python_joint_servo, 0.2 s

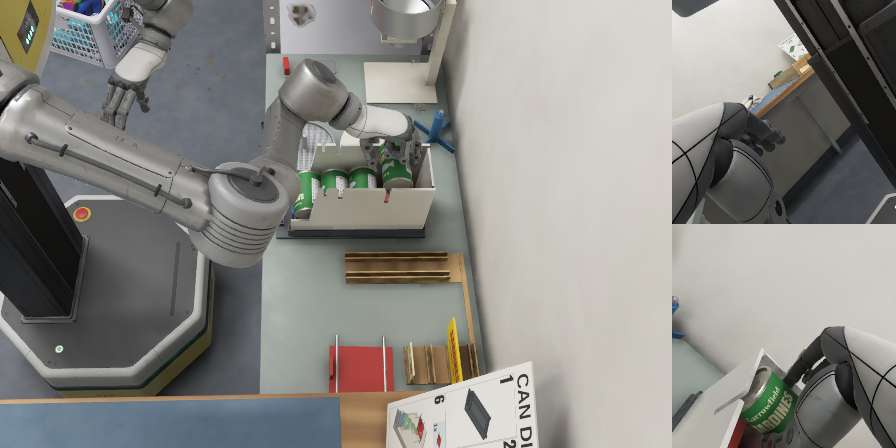R joints 67 33 -98 97 12 -80 101, 695 -77 171, 27 -23 -93, 96 0 27, 32, tips 13 15 134, 17 79 135, 7 49 68, -11 46 60. L joints -12 44 -40 136 83 -68 -72, 174 88 90, -19 -41 -89, 36 82 -45, 104, tips 9 10 133, 25 -112 135, 7 -113 135, -11 -113 131. Torso joints 819. Base. Camera 508 -772 1188, 6 49 -87, 100 -3 5
right.servo_j([1.171, 0.572, -1.712, 1.688, 0.217, -1.392, 1.766])
right.gripper.move(0.032)
right.move_thumb(0.013, 0.015, 0.134)
right.move_index(0.017, 0.079, 0.135)
right.move_middle(0.007, 0.049, 0.068)
right.move_ring(-0.011, 0.046, 0.060)
left.servo_j([-0.204, 0.765, -0.694, 2.367, 1.441, -1.186, -1.250])
left.gripper.move(0.104)
left.move_thumb(0.009, 0.010, 0.133)
left.move_index(0.025, -0.112, 0.135)
left.move_middle(0.007, -0.113, 0.135)
left.move_ring(-0.011, -0.113, 0.131)
torso.move(0.819)
base.move(0.000, 0.000, 0.000)

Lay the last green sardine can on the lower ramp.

right.servo_j([1.135, 0.540, -1.739, 1.616, 0.178, -1.351, 1.792])
right.gripper.move(0.017)
right.move_thumb(0.012, 0.038, 0.130)
right.move_index(0.019, 0.058, 0.130)
right.move_ring(-0.011, 0.045, 0.060)
left.servo_j([-0.205, 0.764, -0.695, 2.363, 1.441, -1.186, -1.254])
left.move_middle(0.006, -0.113, 0.135)
torso.move(0.820)
